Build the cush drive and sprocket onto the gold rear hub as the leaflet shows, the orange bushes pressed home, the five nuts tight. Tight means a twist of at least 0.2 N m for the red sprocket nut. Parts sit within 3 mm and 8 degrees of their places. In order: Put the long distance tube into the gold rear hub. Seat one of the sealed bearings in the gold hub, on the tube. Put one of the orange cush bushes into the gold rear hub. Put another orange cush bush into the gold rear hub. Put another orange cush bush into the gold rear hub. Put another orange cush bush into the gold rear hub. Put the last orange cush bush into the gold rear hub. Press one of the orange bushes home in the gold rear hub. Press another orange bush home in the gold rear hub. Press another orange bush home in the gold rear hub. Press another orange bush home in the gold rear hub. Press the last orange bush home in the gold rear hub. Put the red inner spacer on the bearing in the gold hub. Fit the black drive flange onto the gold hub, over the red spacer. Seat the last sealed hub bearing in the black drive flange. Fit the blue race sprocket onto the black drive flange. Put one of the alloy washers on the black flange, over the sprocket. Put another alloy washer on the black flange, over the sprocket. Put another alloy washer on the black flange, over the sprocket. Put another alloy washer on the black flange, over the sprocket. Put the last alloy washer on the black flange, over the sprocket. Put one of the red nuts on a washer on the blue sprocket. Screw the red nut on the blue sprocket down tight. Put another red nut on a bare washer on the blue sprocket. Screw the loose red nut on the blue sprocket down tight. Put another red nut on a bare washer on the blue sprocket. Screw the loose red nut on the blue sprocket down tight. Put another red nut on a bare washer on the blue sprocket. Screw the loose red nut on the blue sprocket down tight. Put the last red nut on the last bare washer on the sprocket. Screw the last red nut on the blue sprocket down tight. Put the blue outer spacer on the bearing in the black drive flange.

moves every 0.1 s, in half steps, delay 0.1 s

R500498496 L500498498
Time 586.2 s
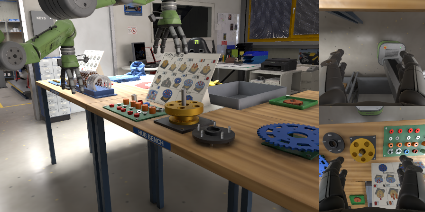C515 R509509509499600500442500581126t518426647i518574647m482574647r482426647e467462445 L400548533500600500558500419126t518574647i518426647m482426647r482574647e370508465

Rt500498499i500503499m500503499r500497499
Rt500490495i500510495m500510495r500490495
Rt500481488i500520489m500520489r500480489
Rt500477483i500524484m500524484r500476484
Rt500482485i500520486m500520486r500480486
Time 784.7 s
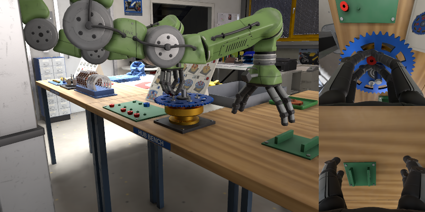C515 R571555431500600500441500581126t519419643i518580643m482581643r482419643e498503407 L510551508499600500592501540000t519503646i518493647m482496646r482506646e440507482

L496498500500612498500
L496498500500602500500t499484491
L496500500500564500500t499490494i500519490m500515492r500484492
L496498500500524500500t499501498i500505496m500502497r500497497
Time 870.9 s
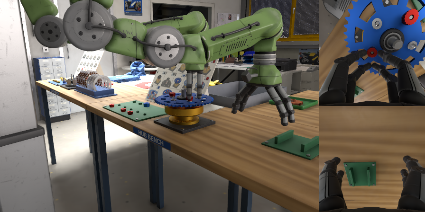C515 R571555431500600500441500581126t519419643i518580643m482581643r482419643e498503407 L530550486499600500517500599022t519520646i518481647m482493647r482506647e454489475

Lt500464479i500549465m500544461r500456461
Lt500464477i500550461m500545458r500455457
Lt500470480i500546465m500544460r500456459
Lt500469480i500546464m500544460r500456459
Lt500468479i500547463m500545459r500455458
hold
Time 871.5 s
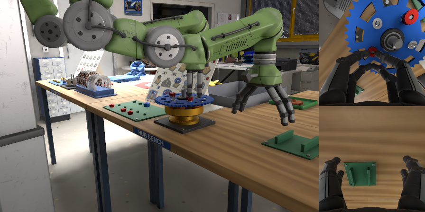C515 R571555431500600500441500581126t519419643i518580643m482581643r482419643e498503407 L530550486499600500516501599010t519513644i518487645m482495645r482504645e454489475

hold
L494510500502510500500
L494514498502524500500
L492516494500546500500
L490516492500570500500
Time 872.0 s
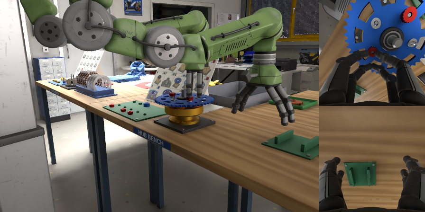C515 R571555430501600500441500581126t519419643i518580643m482581643r482419643e498503407 L530550486499600500528500596010t519513644i518487645m482495645r482504645e454490475

L488516490500588500500
L486516490500598500500
L484516492498598500500
L484516496498590500500
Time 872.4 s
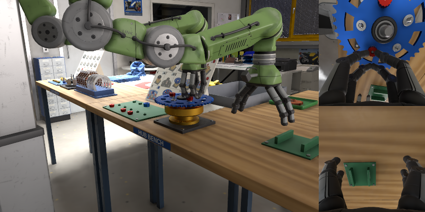C515 R571555430501600500441500581126t519419643i518580643m482581643r482419643e498503407 L528550483500600501580500560010t520513644i518487645m482495645r482504645e452493473

L486516498500576500500
L486516502500562500500
L490516502498538500500
hold
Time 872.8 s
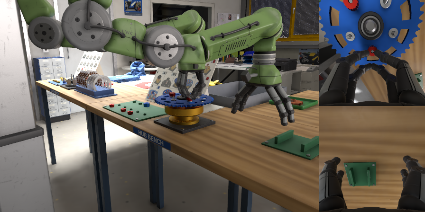C515 R571555430501600500441500581126t519419643i518580643m482581643r482419643e498503407 L526550482500600501599500515010t520512644i518487645m482495645r482504645e450496473

hold
Lt498469480i500546464r500456459
Lt498476487i500538476m500535473r500465473
L496512504t499491497i500518493m500511493r500489493
L496494504t499502502i500500501m500491501r500509501
L496470506t499505503i500495502m500487502r500513502e502494502
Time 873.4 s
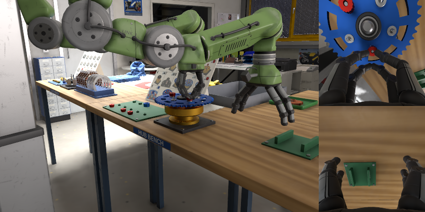C515 R571555430500600500441500581126t519419643i518580643m482581643r482419643e498503407 L526549482500600501599500513010t520513645i518487645m482494644r482506645e450496473

L488446512500498500500t498512502i500488502m500483502r500517502
L472440518500488500500t499513501i500486501m500485501r500516501
R494496498500500500500 L448462532500476500500t499508500i500491500
L432486547500468500500i500496500m500495500
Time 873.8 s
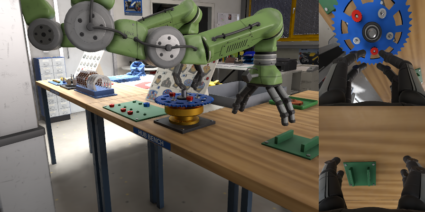C515 R572555431500600500441500581126t519419643i518580643m482581643r482419643e498503407 L521539487500600501598500522034t519526647i518475647m482477646r482524646e446493474

L428502555500464500500r500502500
L431508559500462500500
L430512557500462502500
L428510557500462502500
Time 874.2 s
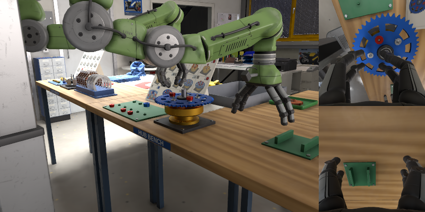C515 R571555431500600500441500580126t519419643i518580643m482581643r482419643e498503407 L506540499500600501588499548035t518526646i518474647m482475646r482525646e434496477

L428510555500464502500
L428510555500464502500
L428514555500462500500
L426522557500462500500
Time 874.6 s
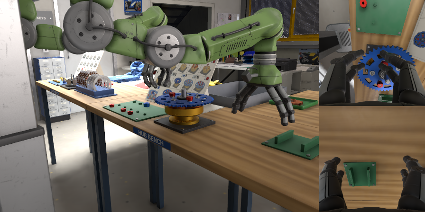C515 R571555431500600500441500581126t519419643i518580643m482581643r482419643e498503407 L491543512500600500571500570035t518526646i518474647m482475646r482525646e423497479

L428536557500464502500
L432552555500464502500
L436566551500466502500
L442570545502470500500
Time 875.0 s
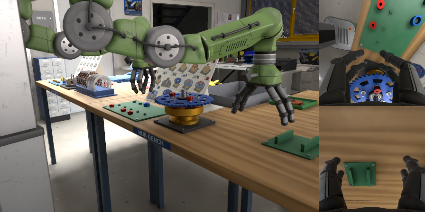C515 R571555431500600500441500580126t519419643i518580643m482581643r482419643e498503407 L477554524499600499550501587035t518526646i518474647m482475646r482525646e415503479

L450562536502474500500
L458552530502478500500
L470536522502486500500
L480524514502490500500
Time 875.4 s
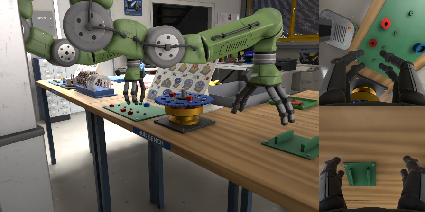C515 R571555431500600500441500580126t519419643i518580643m482581643r482419643e498503407 L468565531500600500535500594035t518526646i518474647m482475646r482525646e412508479

L488512506
hold
L498498498500500500500
hold
hold
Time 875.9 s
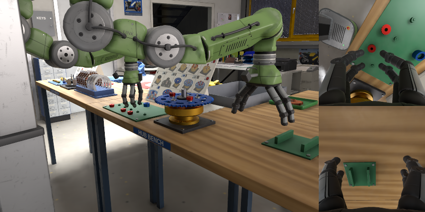C515 R571555431500600500441500580126t519419643i518580643m482581643r482419643e498503407 L467567532499600500533500595035t518526646i518474647m482475646r482525646e411509479

hold
hold
L500500500
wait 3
L498512498
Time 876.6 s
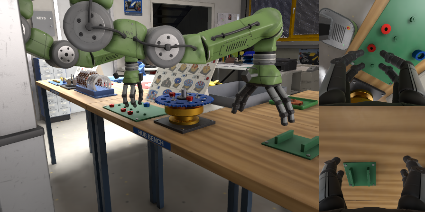C515 R571555431500600500441500580126t519419643i518580643m482581643r482419643e498503407 L467567532499600500533500595035t518526646i518474647m482475646r482525646e411509479

L498524498
L498534498
L498538498
L498532498
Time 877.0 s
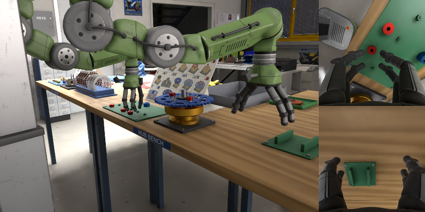C515 R571555431500600500441500580126t519419643i518580643m482581643r482419643e498503407 L467574531499600500533500595035t518526646i518474647m482475646r482525646e411511479

L498522500
hold
L498502498
hold
